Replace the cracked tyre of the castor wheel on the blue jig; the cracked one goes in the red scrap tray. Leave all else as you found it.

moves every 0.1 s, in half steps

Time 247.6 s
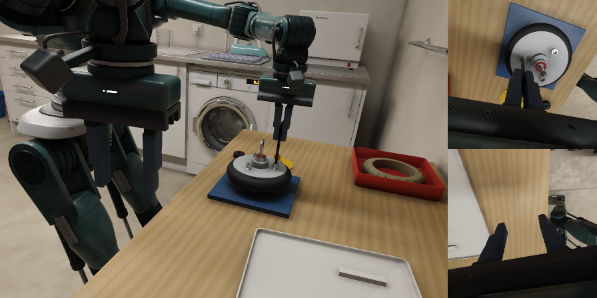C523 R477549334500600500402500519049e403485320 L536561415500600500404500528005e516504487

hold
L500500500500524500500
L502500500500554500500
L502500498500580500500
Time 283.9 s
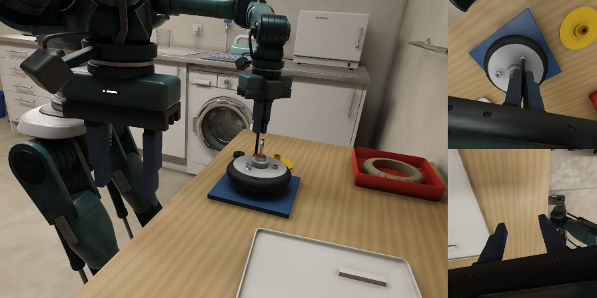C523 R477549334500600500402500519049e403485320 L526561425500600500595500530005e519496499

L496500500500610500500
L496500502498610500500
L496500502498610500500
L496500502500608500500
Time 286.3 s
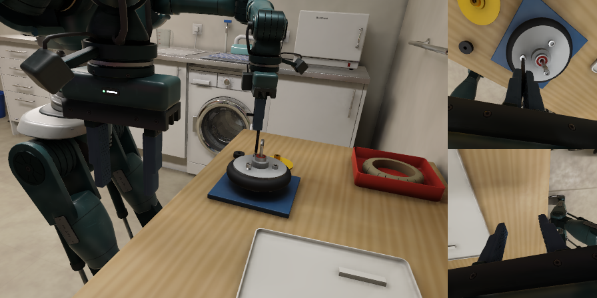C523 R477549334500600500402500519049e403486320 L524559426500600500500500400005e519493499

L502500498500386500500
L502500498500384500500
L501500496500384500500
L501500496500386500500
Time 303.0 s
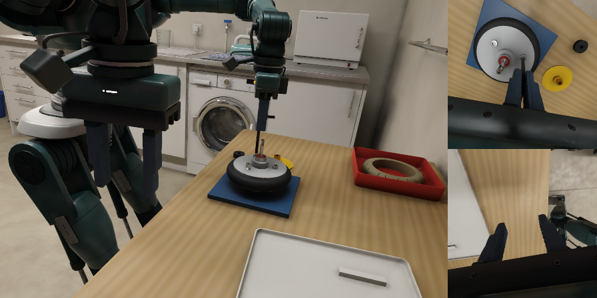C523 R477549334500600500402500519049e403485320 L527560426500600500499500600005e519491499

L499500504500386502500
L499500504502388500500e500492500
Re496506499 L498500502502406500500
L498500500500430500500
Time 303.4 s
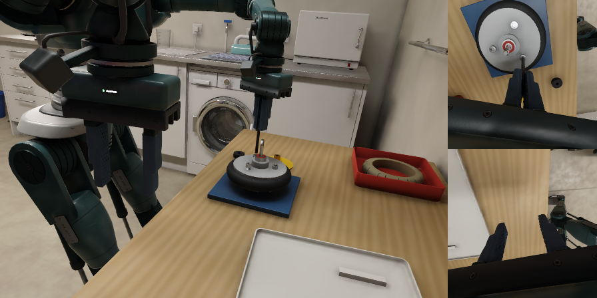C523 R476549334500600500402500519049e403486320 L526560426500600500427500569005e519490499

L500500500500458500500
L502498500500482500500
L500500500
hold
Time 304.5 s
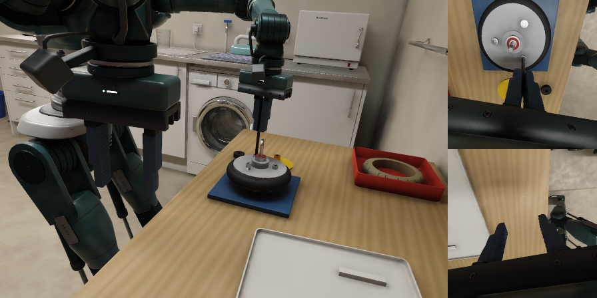C523 R477549334500600500402500519049e403486320 L526561427500600500415500553005e519491500

hold
hold
L500500500
hold
L500500500500504500500
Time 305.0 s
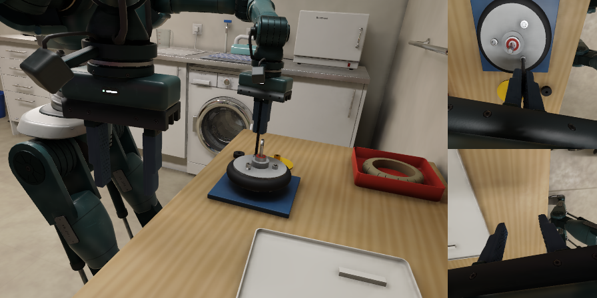C523 R476549334500600500402500519049e403486320 L526562427500600500415500553005e519491499

L500500500500526500500
L502500498500554500500
L502500498500582500500
L501500496498604500500
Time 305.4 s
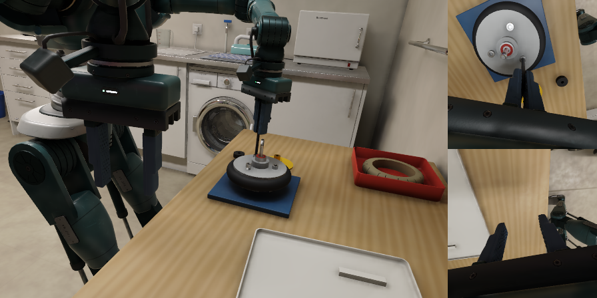C523 R477549334500600500402500519049e403486320 L527562426500600500450500586005e519492499

L501500496498614498500
L500500496498616498500
L500500496498616498500
L498500496500616500500e500496496
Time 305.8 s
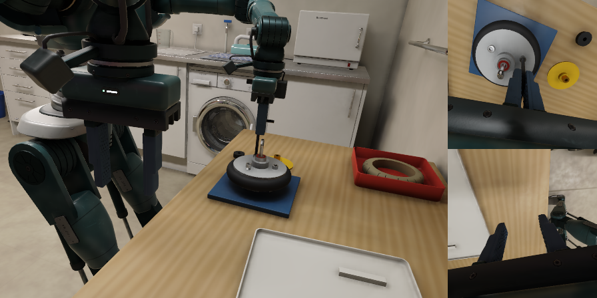C523 R477549334500600500402500519049e403486320 L527562425500600500534500594005e519493499

L498500496500616500500
L498500496498616500500
L496500499498614500500
L496500499498616500500
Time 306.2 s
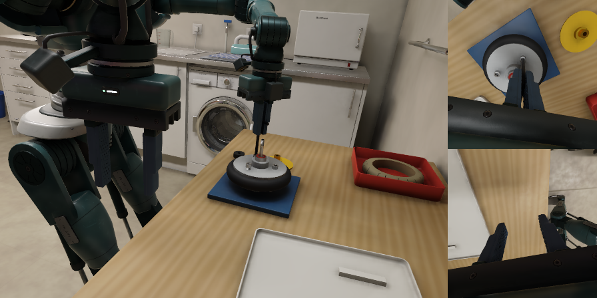C523 R477549334500600500402500519049e403486320 L526562425500600500594500535005e519493498

L496500499498616500500
L496500500498616500500
L496500500498616500500
L496500502500616500500
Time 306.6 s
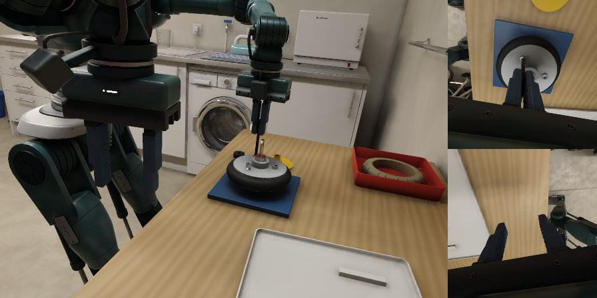C523 R477549334500600500402500519049e403486320 L525562425500600500586500450005e519493498

L496500502500616498500
L497500504498616498500e502492502
L499500504498616500500
L500500504500614500500
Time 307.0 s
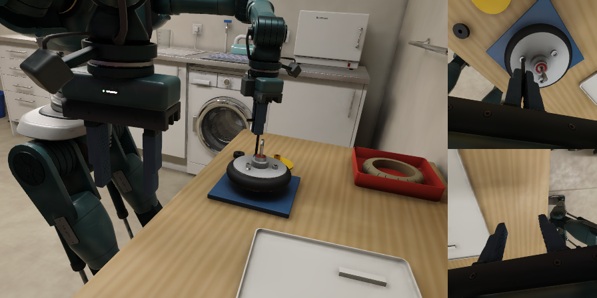C523 R477549334500600500402500519049e403487320 L525562426500600499517499401005e519493499

L500500504500614500500
L500500504500616498500
L502500504500616498500
L502500502500612500500
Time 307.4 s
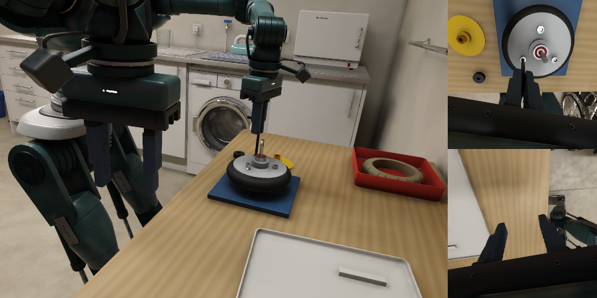C523 R476549334500600500402500519049e403487320 L525562426500600500436500423005e519493500

L502500502500594500500
L502500502500570498500
L502494500
L500488500500502500500
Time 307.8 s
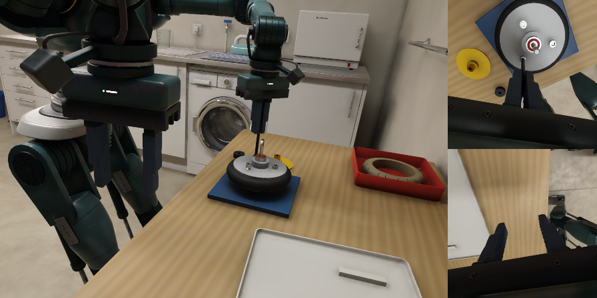C523 R477549334500600500402500519049e403487320 L525562427500600500411500455005e519493500

L500486500500476500500
L498492500500452500500
L498498498500422500500
L498500496500398500500e500492496
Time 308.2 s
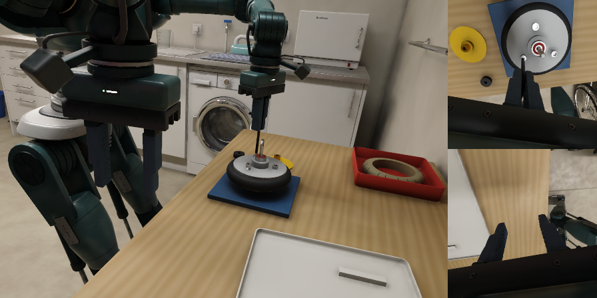C523 R477549334500600500402500519049e403487320 L525560426500600500440500420005e519492500

L498500496500388502500
L500500496500386502500
L500500496500384502500
L500500496500384500500
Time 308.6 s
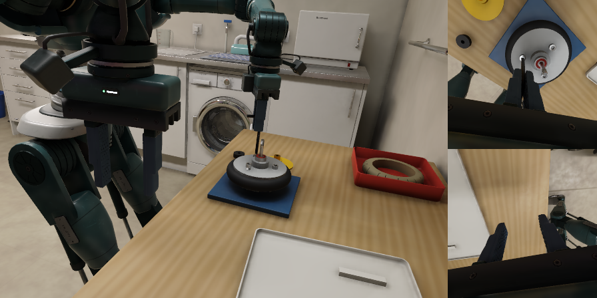C523 R477549334499600500402499519049e403486320 L525560425500600500522500402005e519492499

L500500498502386500500
L502500498502386502500
L504500498500384502500
L502500498500384500500
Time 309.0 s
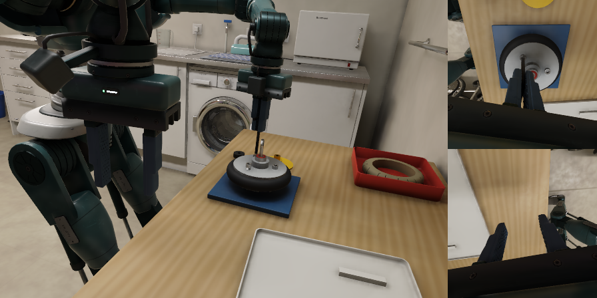C523 R477549334500600500402500519049e403486320 L525560425500600500583500444005e519492498

L502500498502384500500
L504500498502386500500
L504500500500386500500e500492498
L504500501500384500500
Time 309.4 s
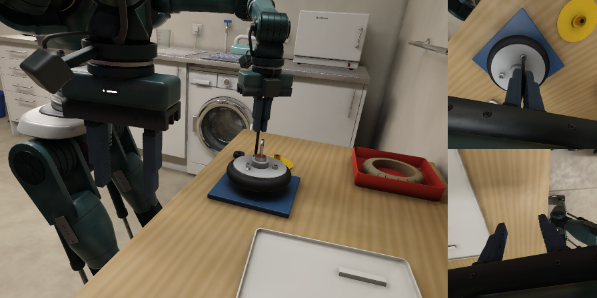C523 R477549334500600500402500519049e403486320 L526560425500600500593500538005e519491498

L504498503500384500500
L504498501500386500500
L502500502500384502500
L500500504500384502500
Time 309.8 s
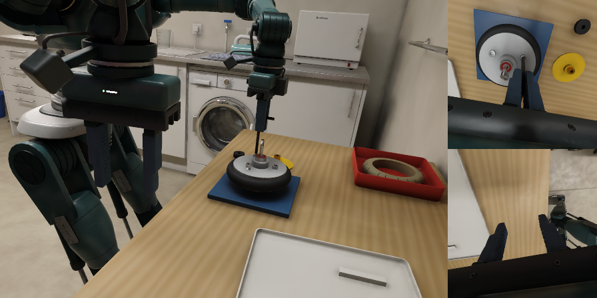C523 R476549334500600500402500519049e403486320 L526560425500600500530500595005e519490498

L500500504502386500500
L500500504502386500500
L499500504500384502500e500492502
L499500504500388502500
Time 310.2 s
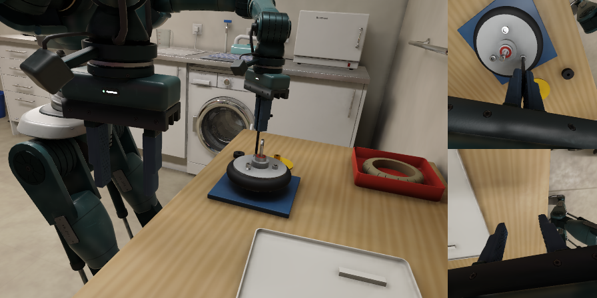C523 R476549334499600500402500519049e403486320 L526560426500600500457500590005e519489499

L498500502502406502500
L498500500502432500500
L500500500500460500500
L500498500500482500500
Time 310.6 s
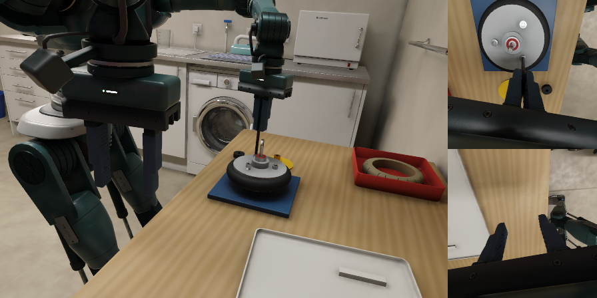C523 R477549334500600500402500519049e403486320 L526560426500600500416500554005e519488499

L500498500500494500500
L500500500
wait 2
L500502500
L500506500
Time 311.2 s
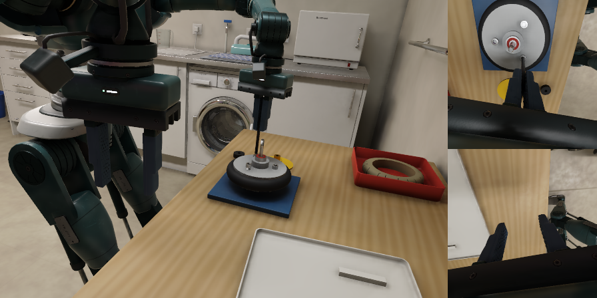C523 R477549334500600500402500519049e403486320 L526560426500600500415500553005e519489499

L500510500
L500512500
hold
hold
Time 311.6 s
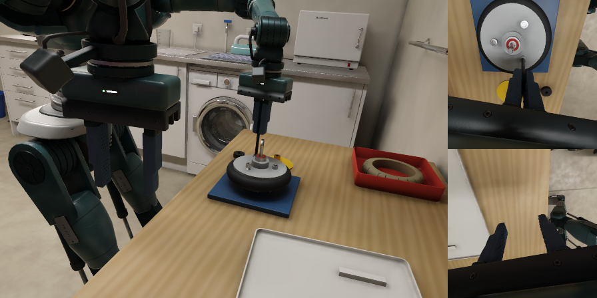C523 R477549334500600500402500519049e403486320 L526562426500600500415500553005e519490499

hold
L500500500500526500500
L502500500498556500500
L502500498498584500500
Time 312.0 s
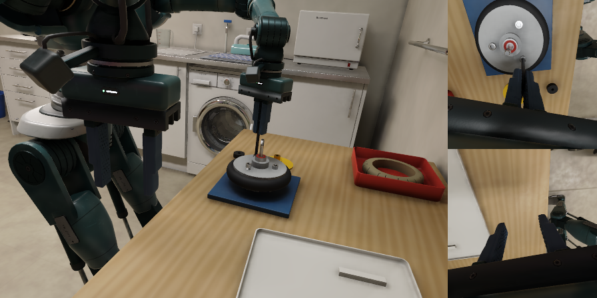C523 R477549334500600500402500519049e403486320 L526562426500600500428500569005e519490499

L501500496500606498500
L500500496500614498500
L500500496498614500500
L500500496498616500500
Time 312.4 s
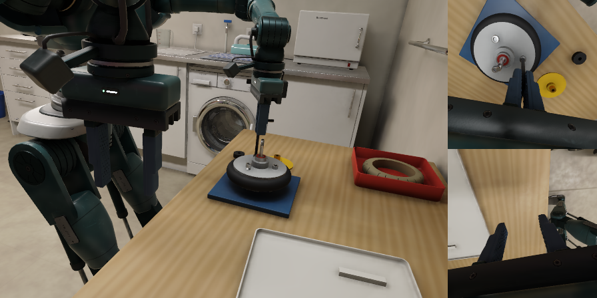C523 R477549334500600500402500519049e403486320 L527562426500600500502500600005e519491498

L498500496498616500500
L498500496500616500500e498494496
L496500497500616500500
L496500499498616500500
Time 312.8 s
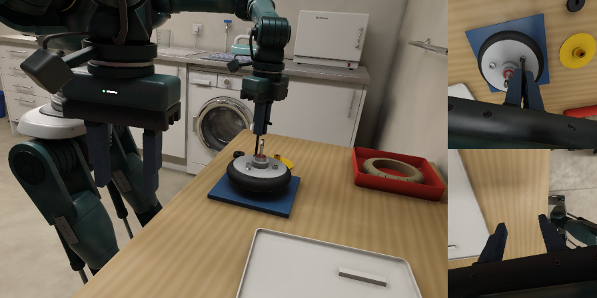C523 R477549334499600500402500519049e403486320 L526562425500600501578500563005e519491497

L496500500498616500500
L496500500498618500500
L496500500500618500500
L496500502500616500500
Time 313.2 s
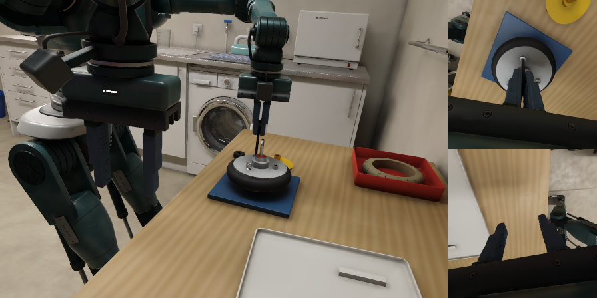C523 R477549334500600500402500519049e403486320 L525562425500600500598500479005e519492498

L496500502500616500500
L497500504500616500500
L499500504500612500500
L499500504500594500500
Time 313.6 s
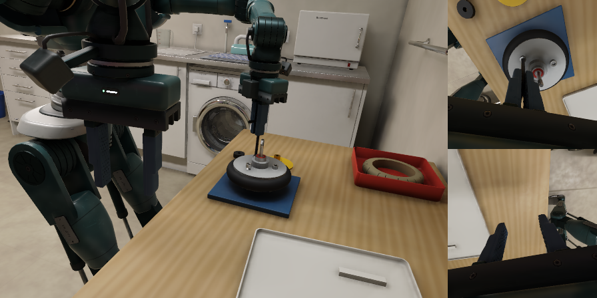C523 R477549334500600500402500519049e403486320 L525562425500600500548500412005e519493499

L500500502500574500500
L500500502500560500500
L500500502500552500500
L500500502500546500500
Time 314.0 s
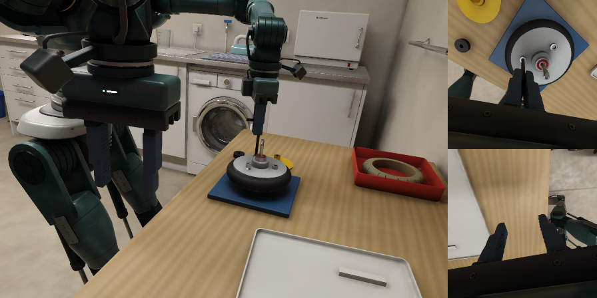C523 R477549334500600500402500519049e403486320 L525562426500600500501500400005e519493499

L500500502500540500500e500492502
L500500502500532500500
L500500500500526500500
hold
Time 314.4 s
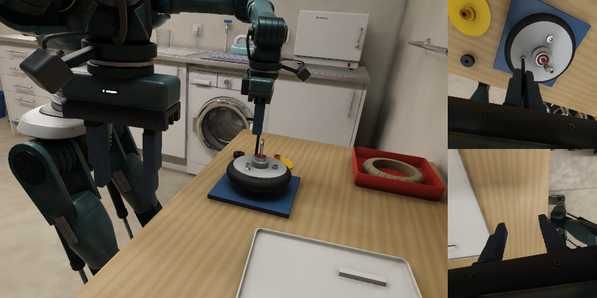C523 R476549334500600500402500519049e403486320 L525562426500600500477500403005e519492499

L500500500500506500500
hold
hold
L500500500500492500500
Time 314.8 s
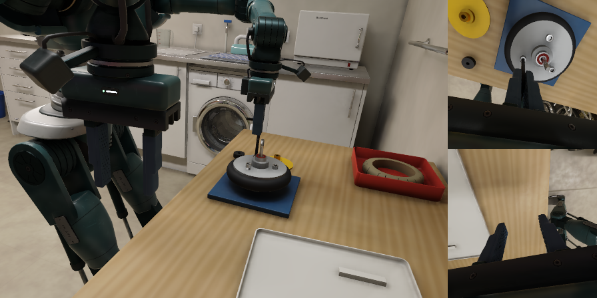C523 R476549334500600500402500519049e403486320 L525562426500600500475500403005e519492499

L500500500500484500500
L500498500500486500500
L500496500
L500490500
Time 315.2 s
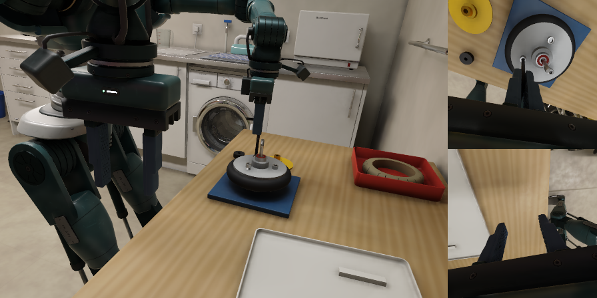C523 R477549334500600500402500519049e403486320 L525562426500600500483500401005e519492499

L500484500500496500500
L500478500500484500500
L500472500500466500500
L500470498500434500500
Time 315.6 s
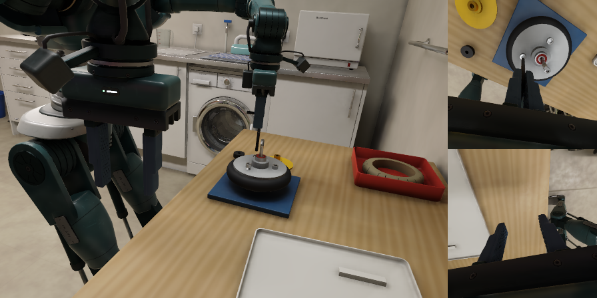C523 R477549334500600500402500519049e403486320 L525557426500600500497500400005e519490499

L500472496500406500500
L499482490500392500500
L496492484502390502500
L495500474502390502500
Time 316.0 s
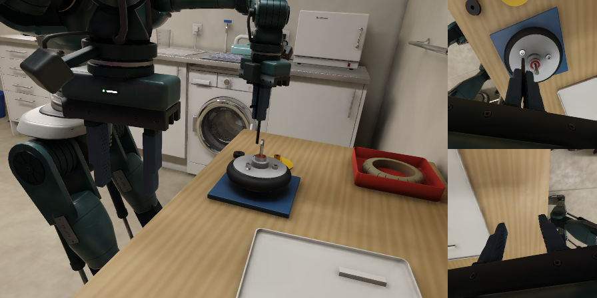C523 R476549334500600500402500519049e403486320 L524553424500600500559500419005e519487497

L492502469500388500500
L489500463500390500500
L489500461500388500500
L489500463500388500500e490488465
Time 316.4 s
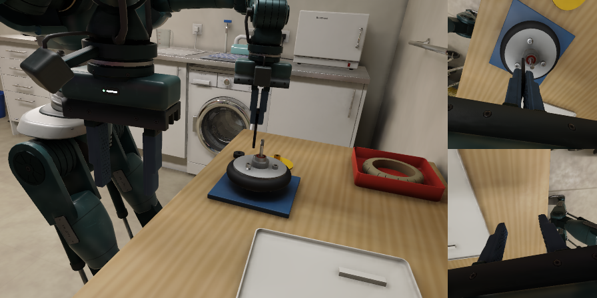C523 R477549334500600500402500519049e403486320 L522553416500600500600500500005e517487490

L492500469500390500500
L495498476500390500500
L496500486500388500500
L500500496500388502500
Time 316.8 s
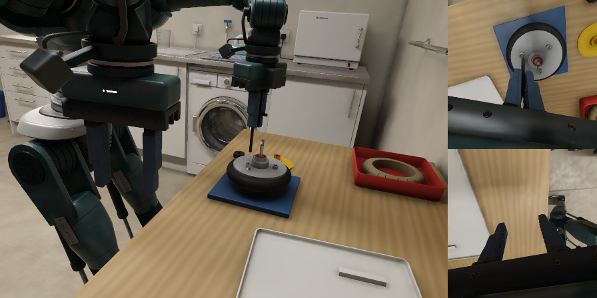C523 R477549334500600500402500519049e403487320 L521553411500600500567500575005e515485484

L502500500500390502500
L502500504502390500500
L500500504502390500500
L499500504500390502500
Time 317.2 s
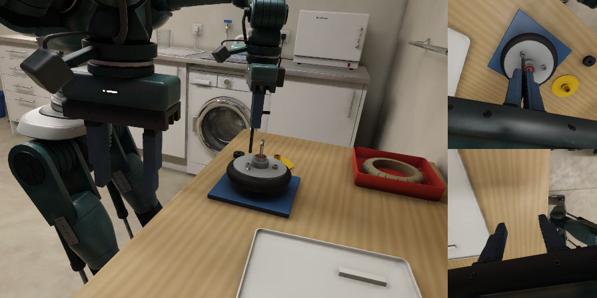C523 R477549334500600500402500519049e403487320 L521553411500600500489500599005e515483484

L499500504500392502500
L498500502502410500500
L498500500502432500500
L498500500500462500500
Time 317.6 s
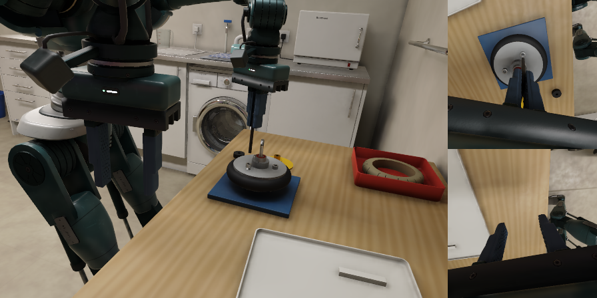C523 R476549334500600500402500519049e403487320 L521553412500600500429500571005e515481484

hold
hold
hold
L500510500500474502500
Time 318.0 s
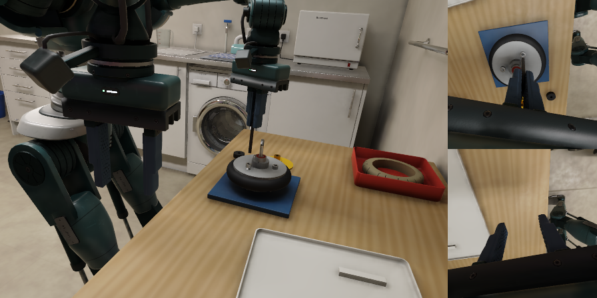C523 R476549334500600500402500519049e403487320 L521553412500600500425500567005e515481484

L500520500500448502500
L498524500500440500500
L498522502500442500500
L500514502500464500500
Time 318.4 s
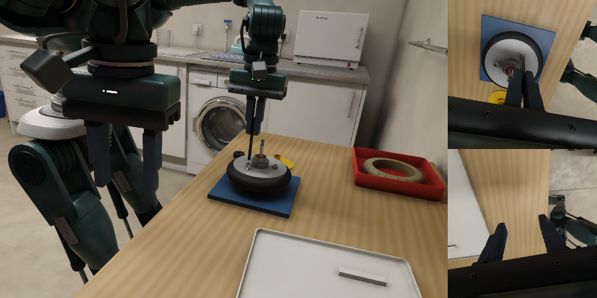C523 R477549334500600500402500519049e403487320 L521558412500600500407500536005e515482484

L500504500
hold
L500500500
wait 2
L500502500
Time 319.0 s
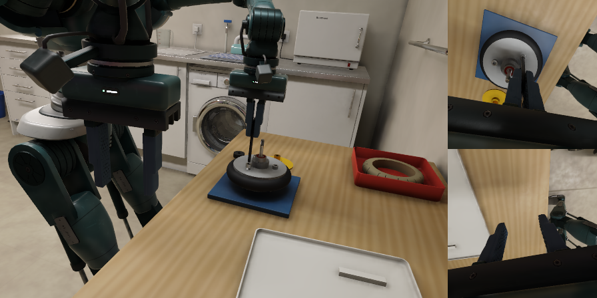C523 R477549334500600500402500519049e403487320 L521559412500600500403500526005e515482484

L500506500
L500510500
L500512500
hold
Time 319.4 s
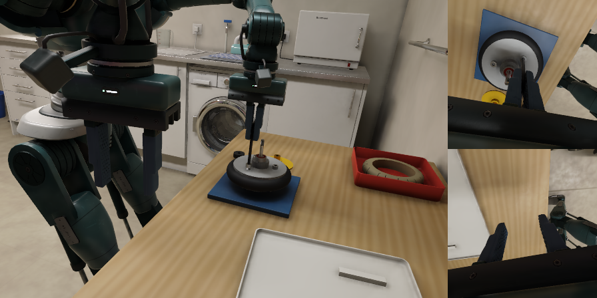C523 R476549334500600500402500519049e403487320 L521561412500600500403500526005e515483483

hold
hold
L500500500500524500500
L502500498500554500500
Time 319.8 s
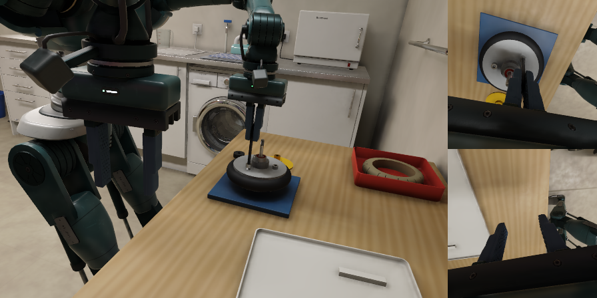C523 R476549334500600500402500519049e403487320 L521561412500600500408500538005e515484483

L502500498500582500500
L502500498500602498500
L502500498498612498500
L501500496498614500500
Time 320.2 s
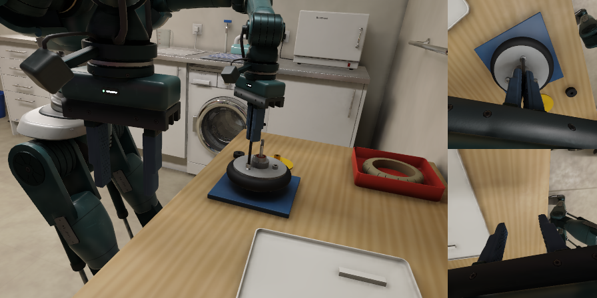C523 R477549334500600500402500519049e403487320 L521561411500600500460500592005e515486483

L501500496500614500500
L500500496500612500500
L500500496498612500500
L498500496498612500500
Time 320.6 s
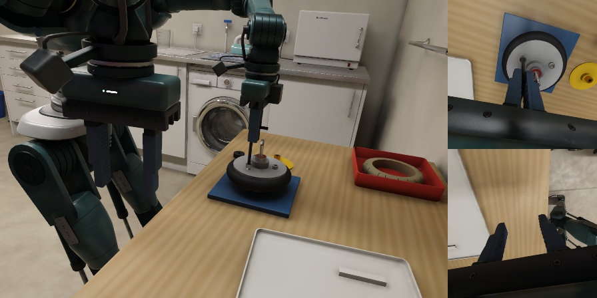C523 R477549334500600500402500519049e403487320 L521561411500600500533500594005e515489483

L498500496498614498500
L496500499498614498500
L496500499498612500500e500498502
L496500499500612500500
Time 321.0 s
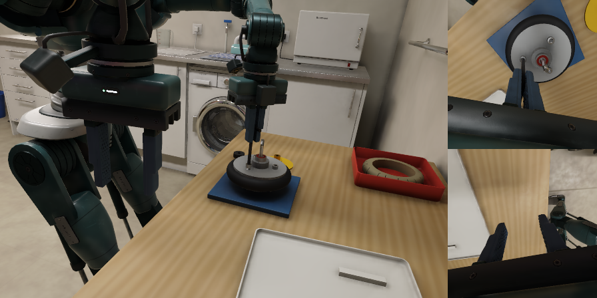C523 R477549334500600500402500519049e403487320 L521561410500600500596500527005e515489483

L496500500500614500500
L496500500500614500500
L496500502498612500500
L496500502498612500500
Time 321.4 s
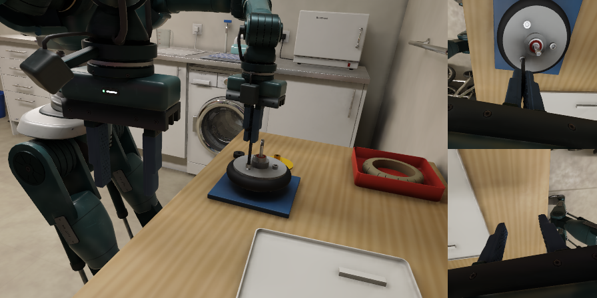C523 R476549334500600500402500519049e403486320 L520561410500600500589500454005e515491483

L496500502500614500500
L498500502500614500500
L499500504500614500500
L499500504498614500500
